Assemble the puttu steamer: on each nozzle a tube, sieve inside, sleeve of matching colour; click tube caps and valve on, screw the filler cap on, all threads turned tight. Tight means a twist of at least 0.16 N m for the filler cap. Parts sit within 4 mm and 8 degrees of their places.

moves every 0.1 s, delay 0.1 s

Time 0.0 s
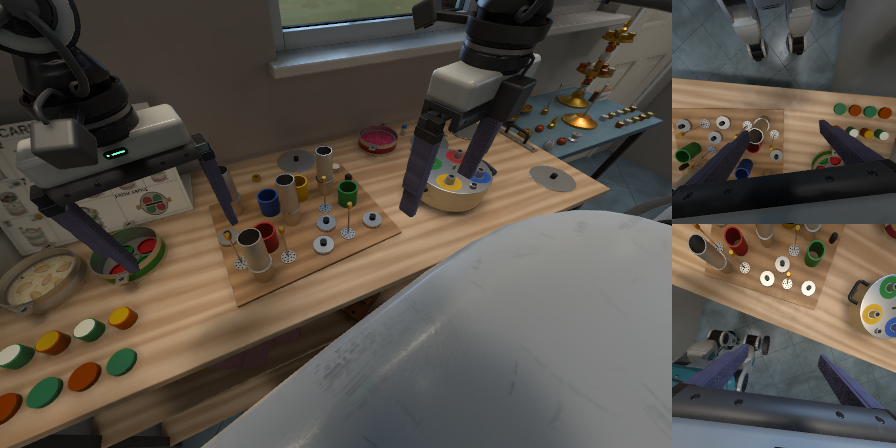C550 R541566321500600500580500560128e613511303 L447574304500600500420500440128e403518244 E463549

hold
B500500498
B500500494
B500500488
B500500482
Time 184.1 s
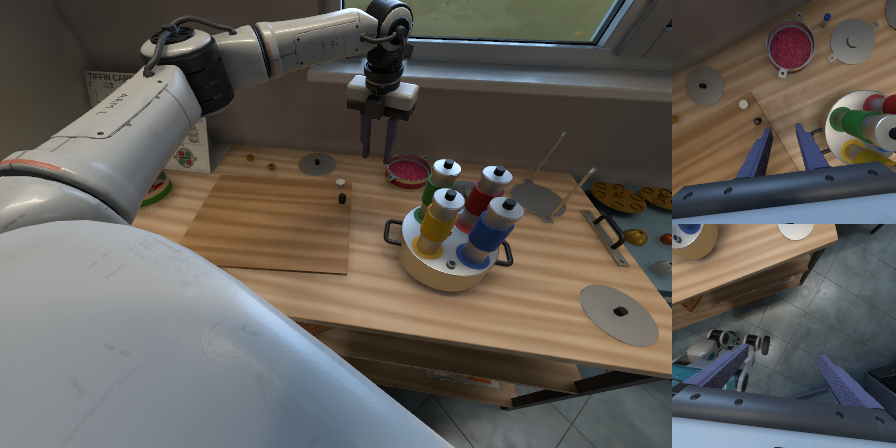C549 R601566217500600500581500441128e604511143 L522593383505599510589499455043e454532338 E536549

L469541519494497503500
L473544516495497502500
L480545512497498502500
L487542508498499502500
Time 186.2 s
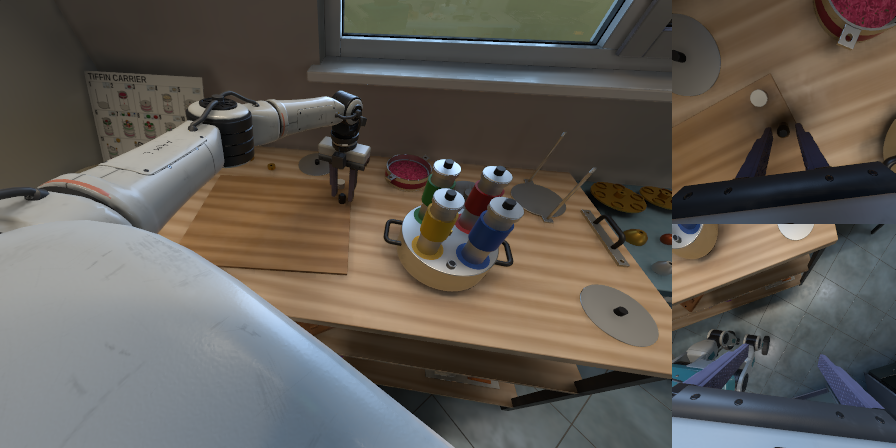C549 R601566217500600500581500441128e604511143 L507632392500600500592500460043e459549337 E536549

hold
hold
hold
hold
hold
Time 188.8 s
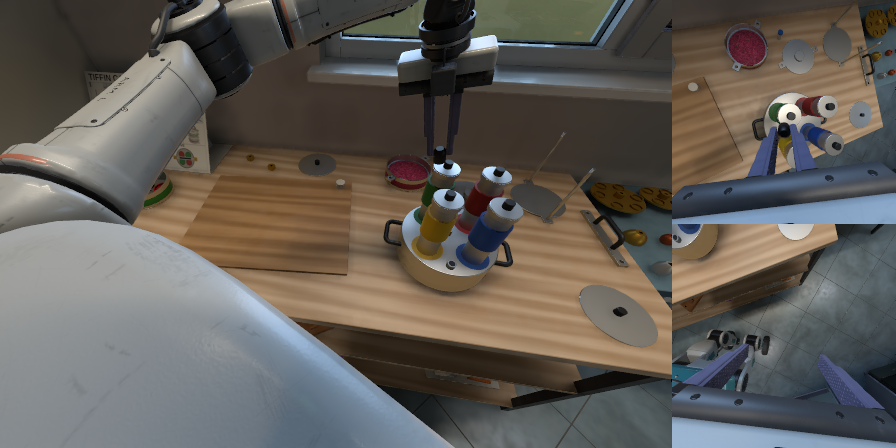C549 R601566217500600500581500441128e604511143 L554568354527596504592475470023e463522336 E536549

L530514477500497501500
L524528484499499505500
L517538489498499510500
L511539494497499514500
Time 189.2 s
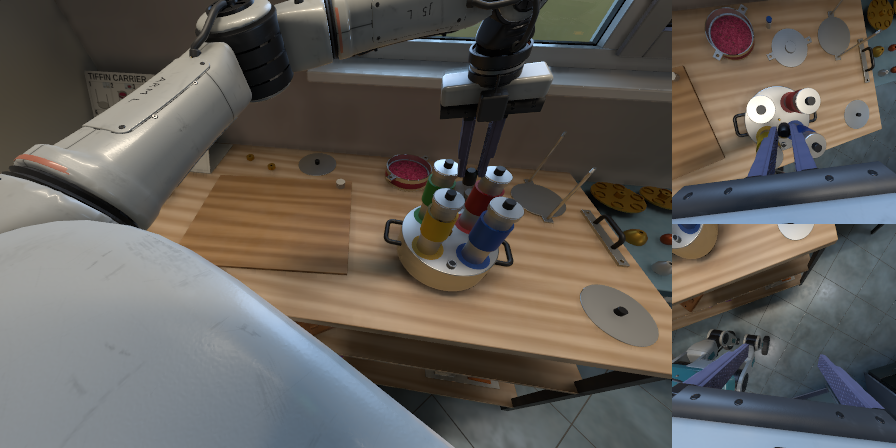C549 R601566217500600500580500441128e604511143 L567579344519598503595483474023e481523330 E536549

L507536498497500516500
L504537499498500512500
L501538500500500506500
L499529501500500502500
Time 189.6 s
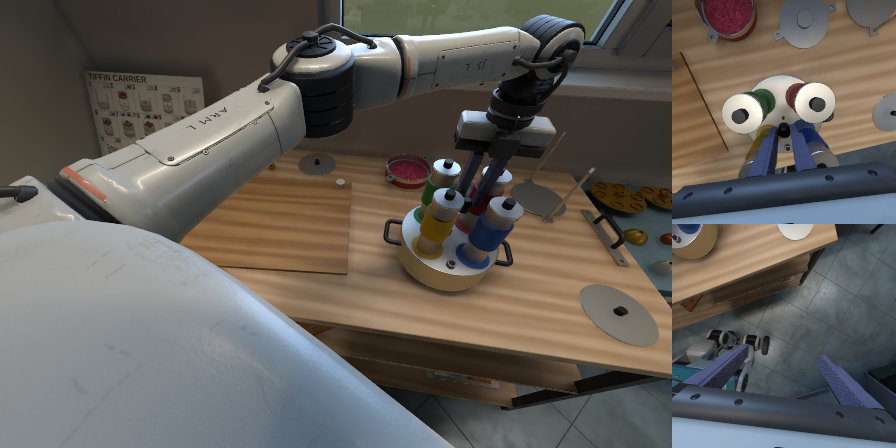C549 R601566217500600500581500441128e603511143 L569595343501600500597499475023e497530322 E536549

L500518501
L501508500
L500502500
hold
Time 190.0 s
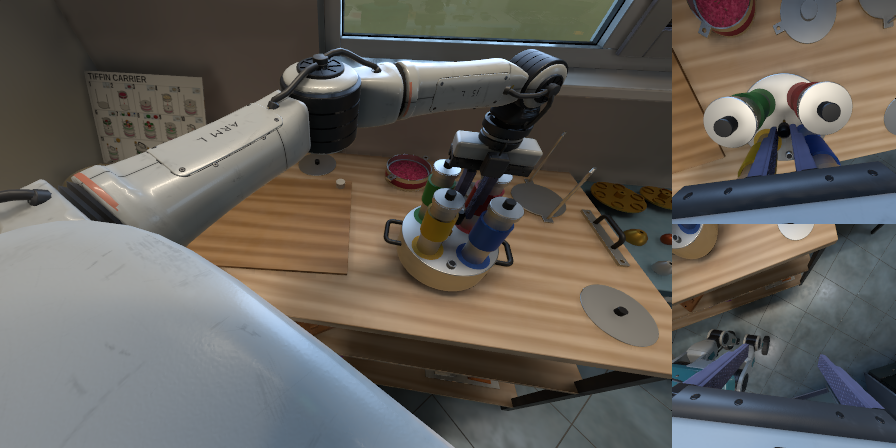C549 R601566217500600500581500441128e604511143 L569600343500600500597500475023e497533322 E536549

hold
hold
L500506500
L500512500
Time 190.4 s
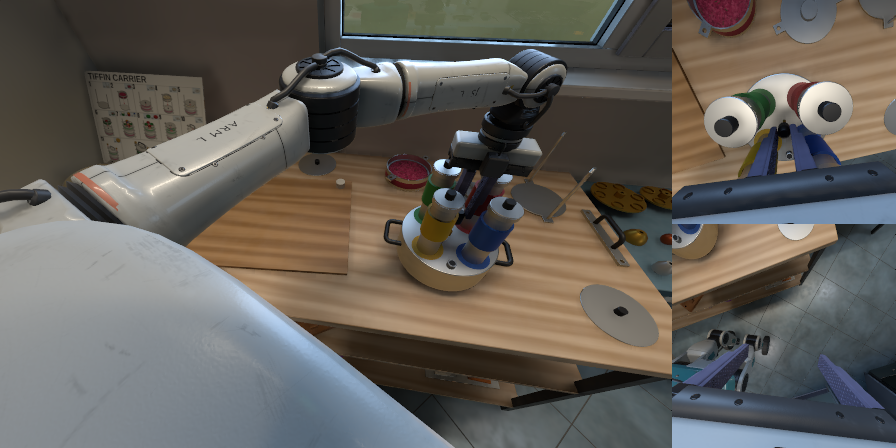C549 R601566217500600500581500441128e604511143 L569601343500600500597499475023e497533322 E536549

L500516500
L500516499
L500514499501500500500
L500512500
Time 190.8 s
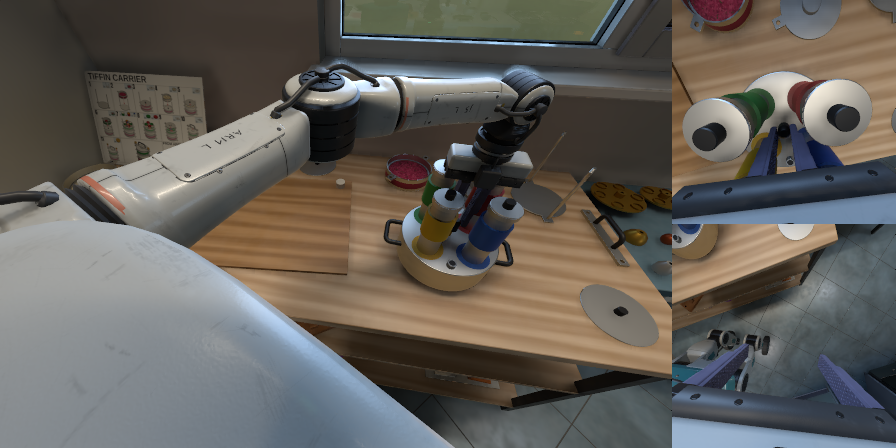C549 R601566217500600500581500441128e604511143 L569608343500600500597500475023e497536322 E536549

L500510500
L500508500
L500506500
hold
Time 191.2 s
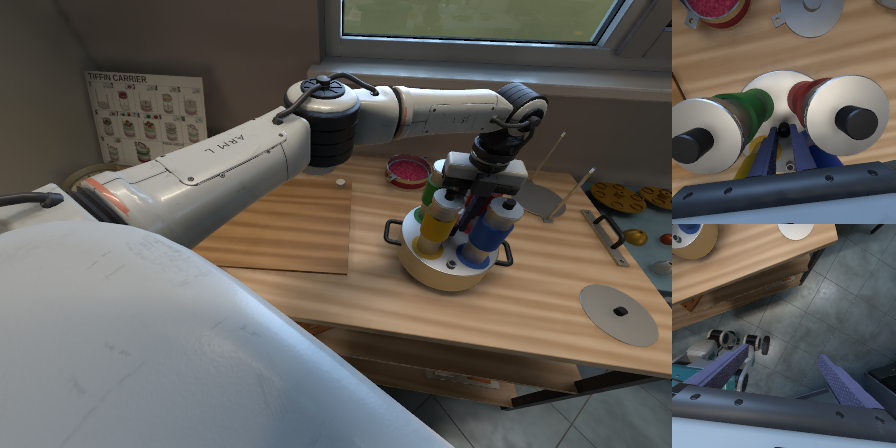C549 R601566217500600500581500441128e604511143 L569611343501600500597499475023e497538322 E536549

hold
hold
L500502500500500501510
hold
hold
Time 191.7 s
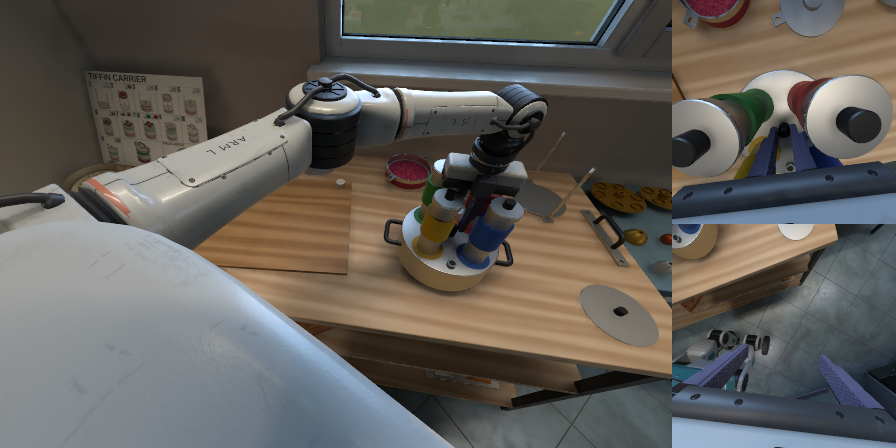C549 R601566217500600500581500441128e604511143 L569611343500600500597500475023e498538322 E536549

hold
hold
hold
L500496500
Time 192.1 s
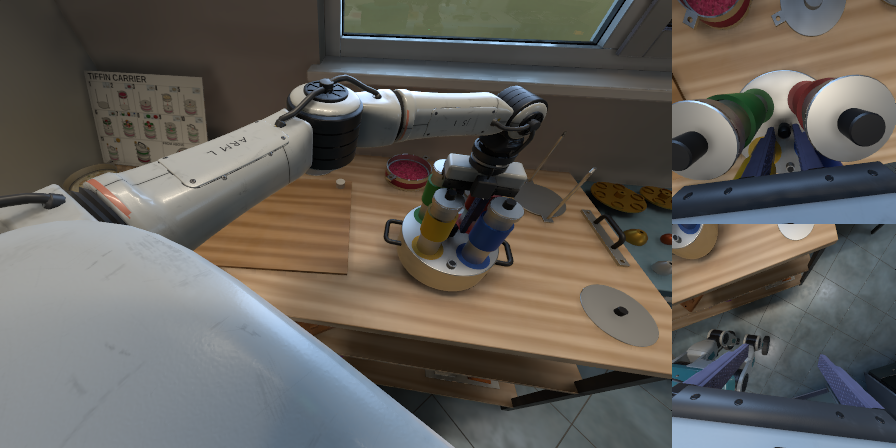C549 R601566217500600500581500441128e604511143 L569612343500600500597500475033e498538321 E536549

L500490500
L500488500
L499491500
L500495500
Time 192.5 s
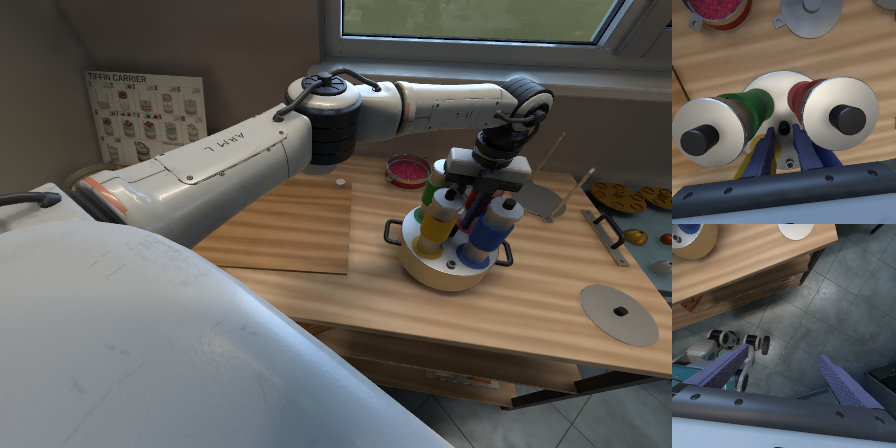C549 R601566217500600500581500441128e604511143 L569608343500600500597500475033e497536322 E536549

L500498500
hold
L500500500500500500474
hold
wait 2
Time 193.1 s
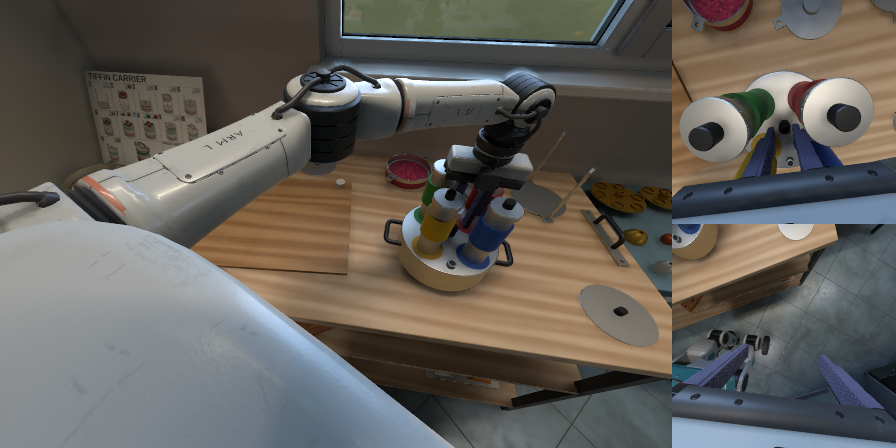C549 R601566217500600500581500441128e604511143 L569607343500600500597500475033e497536322 E536549

hold
hold
L500501500
L500505500
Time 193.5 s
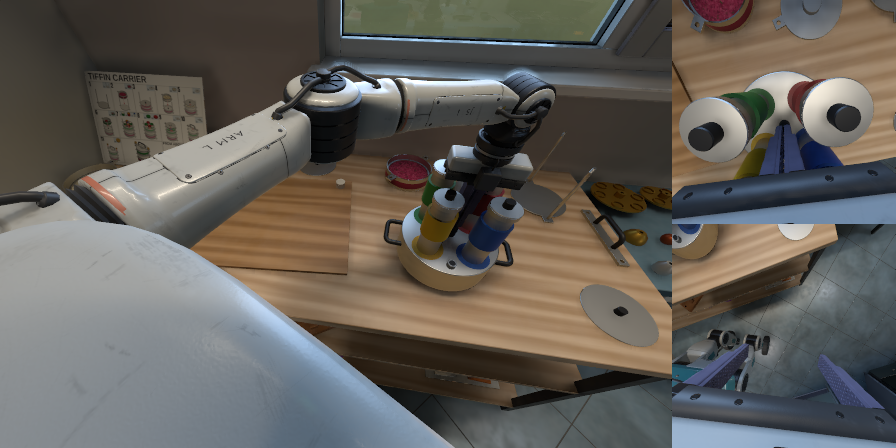C549 R601566217500600500581500441128e604511143 L569607343500600500597500475003e497536322 E536549

L500509500
L500512500
L500514500
L499517500
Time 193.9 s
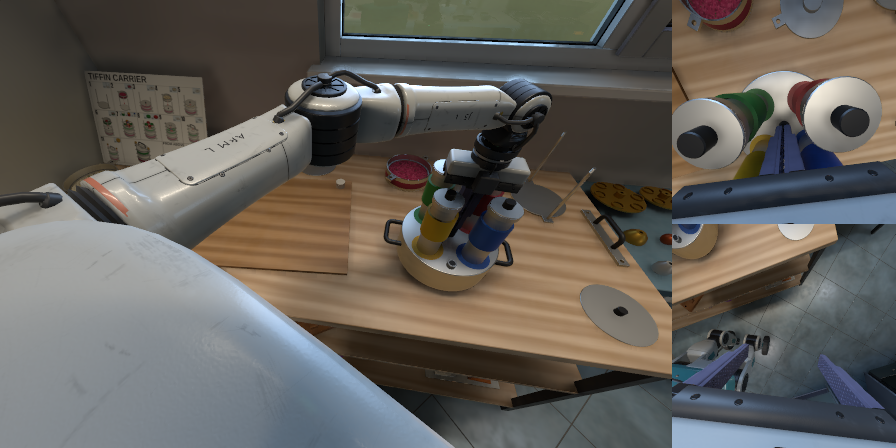C549 R601566217500600500581500441128e604511143 L570610344500600501597500475003e498538322 E536549

L499518500
L499517500
hold
hold
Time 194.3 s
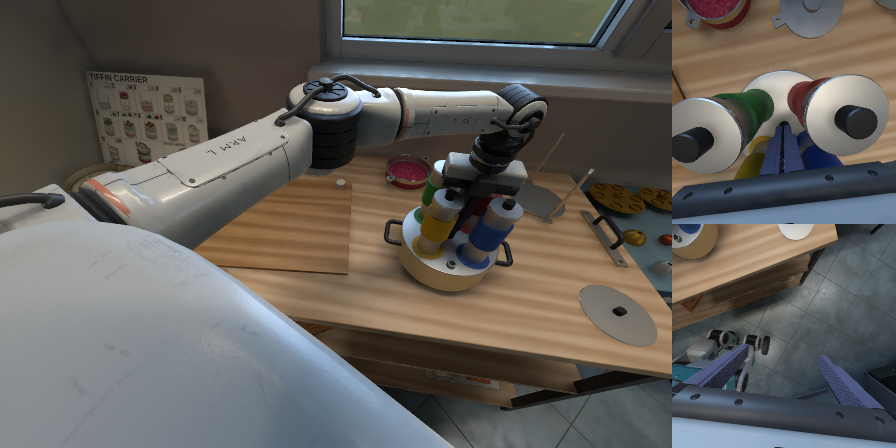C549 R601566217500600500581500441128e604511144 L570611344501600501597500475003e498538322 E536549

L499508500
L500497500
L500476500499500500500
L500454500500500497500
